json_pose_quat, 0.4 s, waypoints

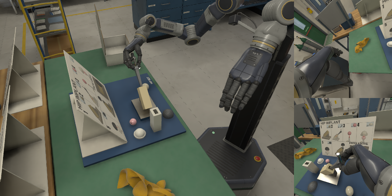R 508 -419 199, 36 61 -71, 88 -47 5, 10, tips 15 34 124, 24 59 125, 6 59 125, -10 43 56, -22 42 51. L 587 83 365, 0 0 -100, -100 0 0, 96, tips 15 12 123, 21 -106 124, 4 -106 125, -13 -107 122, -28 -104 102. Base. Camera 1101 237 797, -52 -52 -67, -68 73 -3
{"right": {"position": [0.508, -0.419, 0.199], "rotation": [0.178, -0.787, -0.482, -0.340], "gripper": 0.010, "thumb": [0.015, 0.034, 0.124], "index": [0.024, 0.059, 0.125], "middle": [0.006, 0.059, 0.125], "ring": [-0.010, 0.043, 0.056], "little": [-0.022, 0.042, 0.051]}, "left": {"position": [0.587, 0.083, 0.365], "rotation": [0.000, 0.707, -0.707, -0.002], "gripper": 0.096, "thumb": [0.015, 0.012, 0.123], "index": [0.021, -0.106, 0.124], "middle": [0.004, -0.106, 0.125], "ring": [-0.013, -0.107, 0.122], "little": [-0.028, -0.104, 0.102]}, "base": [0.000, 0.000, 0.000]}

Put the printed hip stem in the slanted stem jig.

{"right": {"position": [0.524, -0.386, 0.162], "gripper": 0.000, "thumb": [0.017, 0.052, 0.118], "index": [0.022, 0.050, 0.122], "middle": [0.006, 0.050, 0.121], "little": [-0.021, 0.042, 0.051]}, "left": {"position": [0.587, 0.084, 0.365], "rotation": [0.001, 0.707, -0.707, -0.002]}}
